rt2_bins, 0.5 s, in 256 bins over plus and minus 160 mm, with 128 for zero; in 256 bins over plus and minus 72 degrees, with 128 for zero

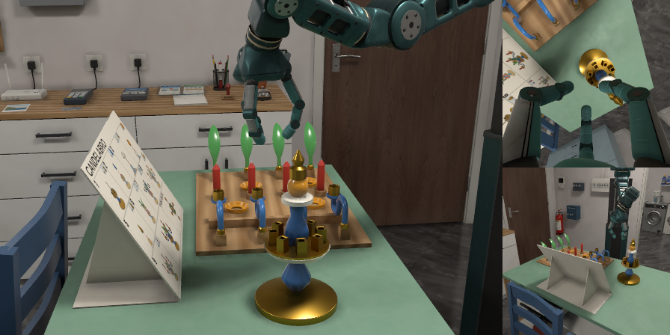R 655 -4 301, -4 11 -99, -4 99 12, 46, tips 0 -31 152, 28 16 152, -27 15 152. Base. Camera 1166 828 571, -47 -82 -32, -87 50 -1

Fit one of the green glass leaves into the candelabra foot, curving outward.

0 126 40 103 144 123 125 175 128 128 128 128 128 128 128 128 128 128 128 128
